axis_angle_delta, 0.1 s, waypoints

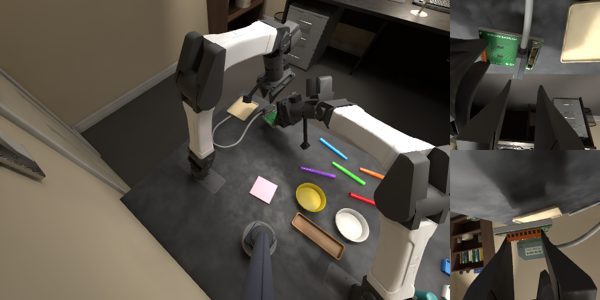R 402 177 84, 20 74 -64, -96 27 1, 40. L 406 253 149, 37 -11 -92, 27 96 -1, 36. Camera -107 44 631, 41 33 -85, 63 -77 0

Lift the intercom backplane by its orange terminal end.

right rotation: 0.93 -0.10 -0.35 0.1; gripper: 3.5
left position: 0.2 -0.3 -0.8; rotation: -0.45 0.44 -0.78 0.5
